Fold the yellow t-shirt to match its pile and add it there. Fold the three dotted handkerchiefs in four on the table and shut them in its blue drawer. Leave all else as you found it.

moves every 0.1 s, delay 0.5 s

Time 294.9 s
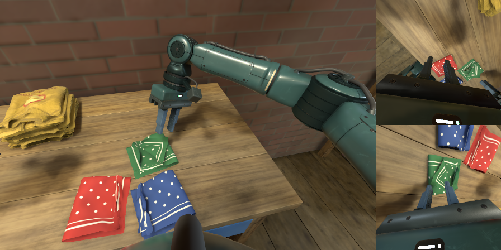C542 R484586337473593474433462436031e562545312 L414562293505600508554491583028e367540238 E500542

R500509500
R500509500
R500509500
R499509499
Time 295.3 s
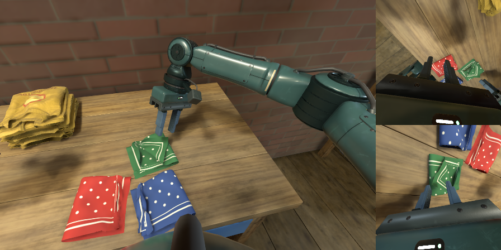C542 R484589337473593474433462436040e563546312 L414562293505600507554491583028e367540238 E500542

R498509498
R497508497
R497506497
R498504498
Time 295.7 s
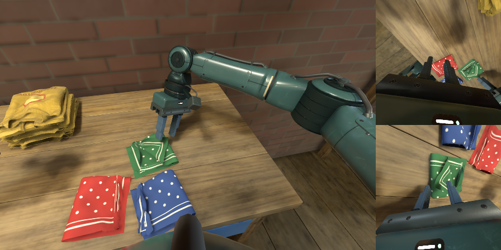C542 R484593338473593474434462436040e563548312 L414562293505600507554491583028e367540238 E500542

hold
hold
R500500500500500500494
hold
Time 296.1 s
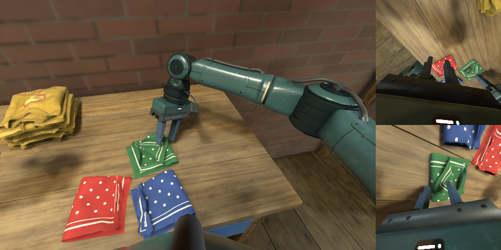C542 R483597336473593474433462436040e562550312 L414562293505600507554491583028e367540238 E500542

hold
hold
R500500500500500500493
hold
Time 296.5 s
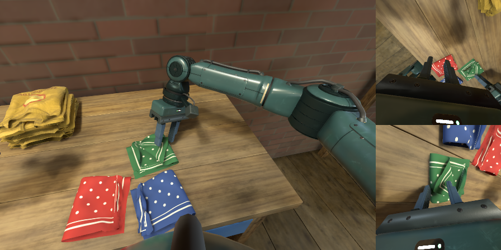C542 R483597336473593474433462436036e562550312 L414562293505600507554491583028e367540238 E500542

R500500500500500500493
hold
R500500500500500500494
hold
hold
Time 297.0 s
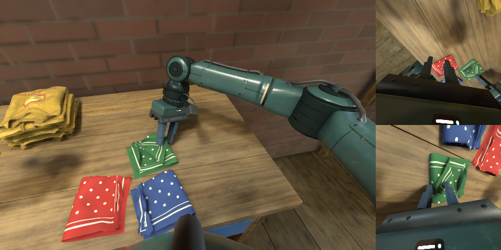C542 R483597336473593474433462436027e562550312 L414562293505600507554491583028e367540238 E500542

hold
hold
hold
hold
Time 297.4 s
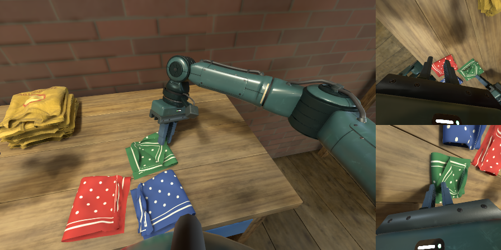C542 R483597336473593474433462436014e562550312 L414562293505600507554491583028e367540238 E500542

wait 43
R500500500500500500495
hold
hold
hold
hold
hold
hold
hold
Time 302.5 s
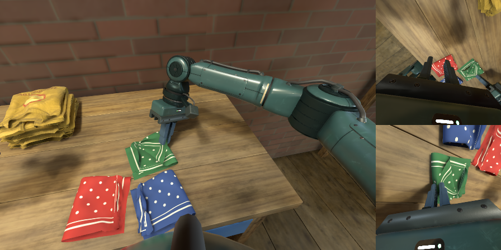C542 R483597336473593474433462436007e562550312 L414562293505600507554491583028e367540238 E500542

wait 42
R500500500500500500495
hold
hold
hold
hold
hold
hold
hold
R499497499502501499500
R498494498503501498500
R497494497503501498500
R497494496503501498500
R497493497504502498500
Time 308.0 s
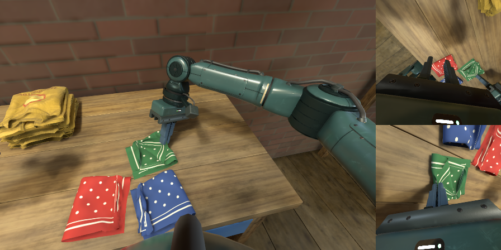C542 R483597336473593474433462436002e562550312 L414562293505600507554491583028e367540238 E500542

R497493497504502498500
R498494497503501498500
R498494497503501498500
hold
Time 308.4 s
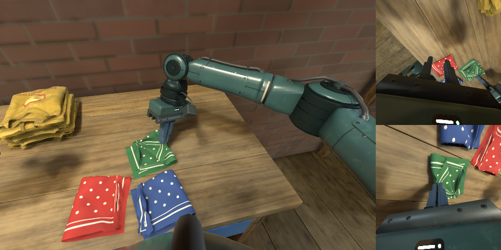C542 R482595335475594478432467435002e562548312 L414562293505600507554491583028e367540238 E500542

hold
hold
hold
R501503502499499500500
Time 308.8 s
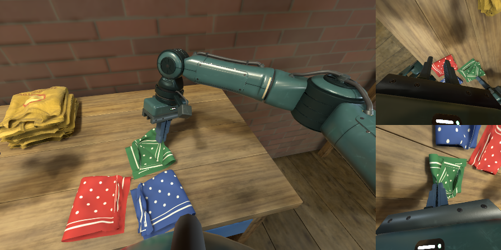C542 R481592334477596484429472435002e562545312 L414562293505600507554491583028e367540238 E500542

R503506504497499501500
R504507504496499502500
R504506504497499502500
R504506504497499502500
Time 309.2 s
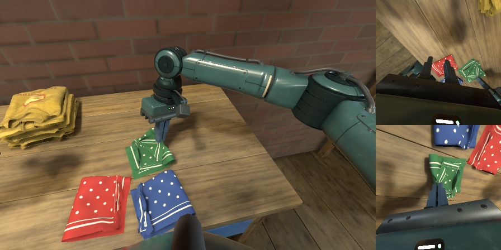C542 R480591334478596485429474435002e562545312 L414562293505600507554491583028e367540238 E500542

R504507504496499502500
R504507504496498503500
R504506504497498503510
R503504503498499501507
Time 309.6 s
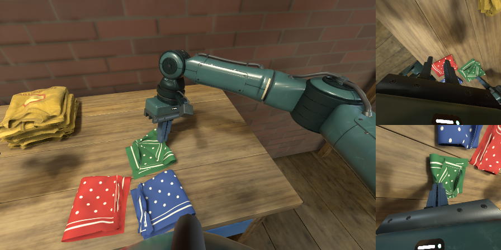C542 R482594335476595480431469435002e562547312 L414562293505600507554491583028e367540238 E500542

hold
hold
R500500500500501500507
hold
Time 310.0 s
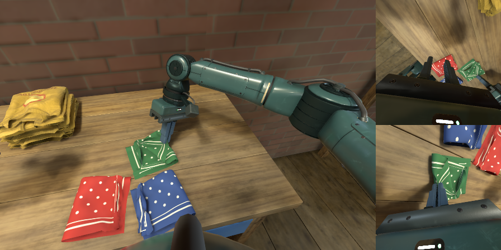C542 R484597337473593474434462435007e563550312 L414562293505600507554491583028e367540238 E500542

hold
hold
R500500500501500500508
hold
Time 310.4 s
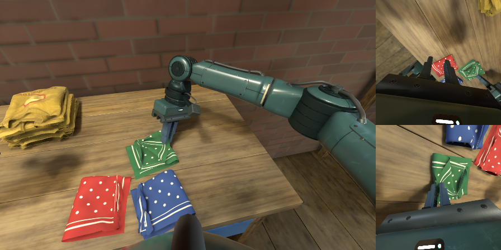C542 R484597337473593474433462436009e562551312 L414562293505600507554491583028e367540238 E500542

R500500500500500500507
hold
hold
R500497500
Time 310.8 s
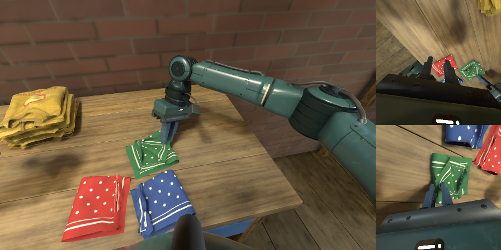C542 R484597337473593474433462436023e563551312 L414562293505600507554491583028e367540238 E500542

R500495500
R500494500
R500495500
R500497500
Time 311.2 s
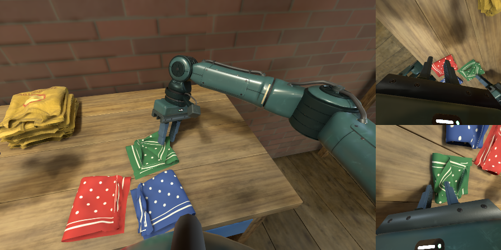C542 R484597337473593474433463436030e563551312 L414562293505600507554491583028e367540238 E500542

hold
hold
R500500500500500500495
hold
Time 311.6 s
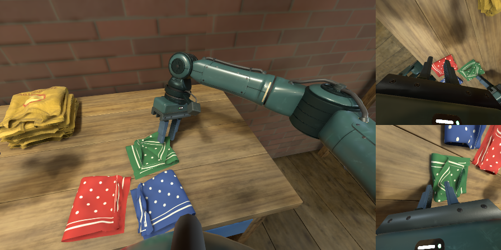C542 R484595337473593474433462436030e563550312 L414562293505600507554491583028e367540238 E500542

hold
R500501499
R500501499500499500495e499495501
R500501500e498496501
hold
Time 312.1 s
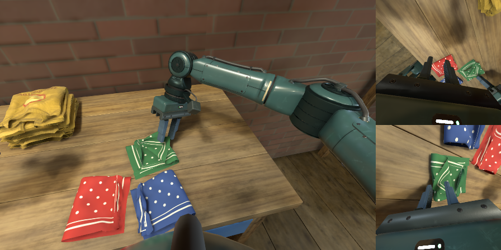C542 R484595337473593474433462436025e563550312 L414562293505600507554491583028e367540238 E500542

hold
hold
R499500500500501500495
hold
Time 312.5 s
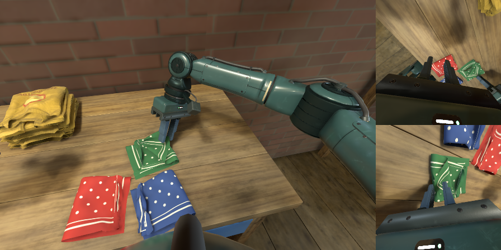C542 R484595337473593474434463435020e563549312 L414562293505600507554491583028e367540238 E500542

R500501499
hold
R500500500500500500495
R500500500
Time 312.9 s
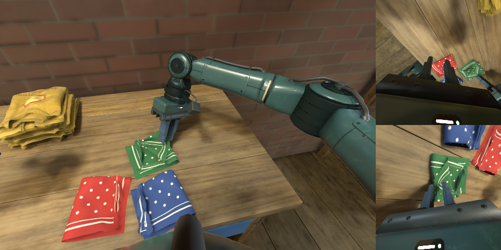C542 R484595337473593474433463436015e562549312 L414562293505600507555491583028e367540238 E500542

hold
R500501500
R500501500500500500497
hold
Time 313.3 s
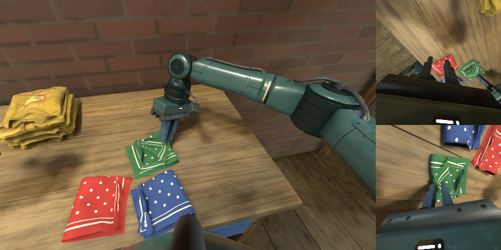C542 R484595337473593474433463436010e563549312 L414562293505600507554491583028e367540238 E500542

R500500500500500500495
R499501500
hold
hold
hold
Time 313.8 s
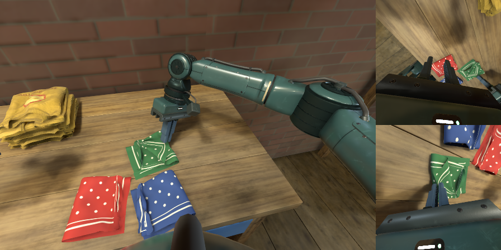C542 R484596337473593474433463436004e563549312 L414562293505600507554491583028e367540238 E500542

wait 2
R499497498501500499500
R497495497503501498500
R496494497504501498500
R497494497504501498500
R497493496503502498500
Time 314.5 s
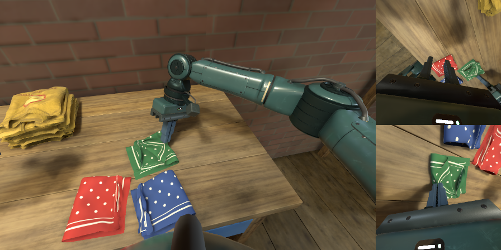C542 R484596337473593474433463436001e562549312 L414562293505600507554491583028e367540238 E500542

R497494496503502498500
R497494497504501498500
R497494497504501498500
R498496498
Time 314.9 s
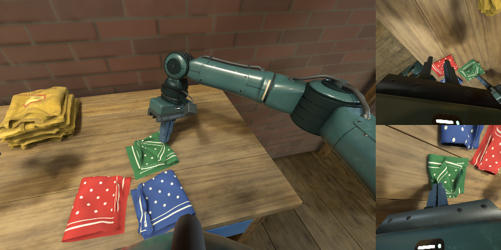C542 R482594336475595479431468435001e562547312 L414562293505600507554491583028e367540238 E500542

R499499499500500499500
hold
hold
R496496496504502498500
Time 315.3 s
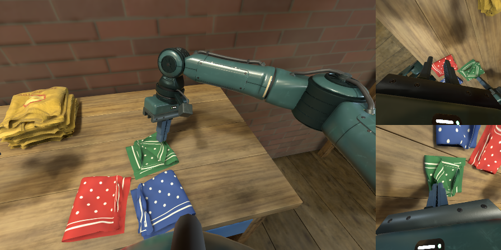C542 R481591334477596484429473435001e562544312 L414562293505600507554491583028e367540238 E500542

R492493491508504495500
R490493489509504494500
R491495490508504494500
R492497490508504494500
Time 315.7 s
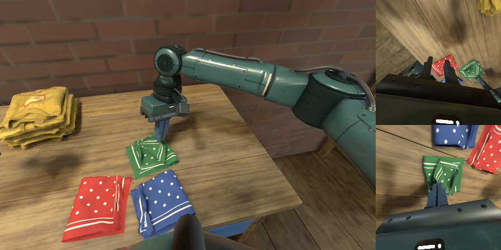C542 R481590334478597485429474435001e561544312 L414562293505600507554491583028e367540238 E500542

R491498489509504494500
R491501488508505494500
R492503487508505494500
R492505486508505493500e481488496
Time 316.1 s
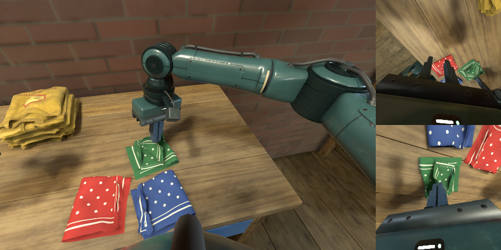C542 R477588330485599497424486437001e557538312 L414562293505600507554491583028e367540238 E500542

R493507486507505493500
R493508487507505493500
R494508489507505493500
R495508490506504495500
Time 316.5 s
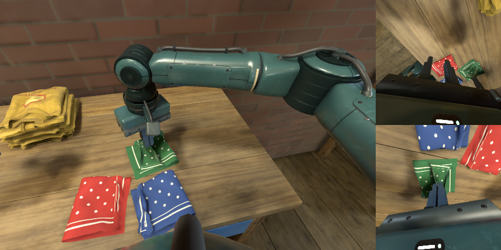C542 R473588325494599510419501442001e550534311 L414562293505600507554491583028e367540238 E500542

R496508491504503496500
R496508492503503496500
R496508492503503496500
R496508493504503496500
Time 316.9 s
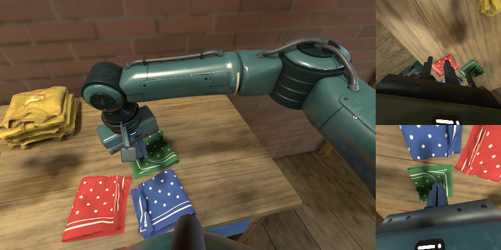C542 R470591319506598521416516449001e541531309 L414562293505600507554491583028e367540238 E500542

R497508494504503496500
R498509495503503496500
R498508496503503496500
R499505497
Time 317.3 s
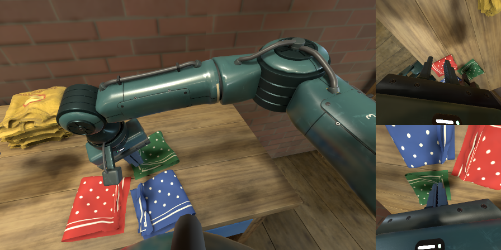C542 R468595314515595527414526456001e534531307 L414562293505600507554491583028e367540238 E500542

hold
R500500500
hold
R500500500500500500510
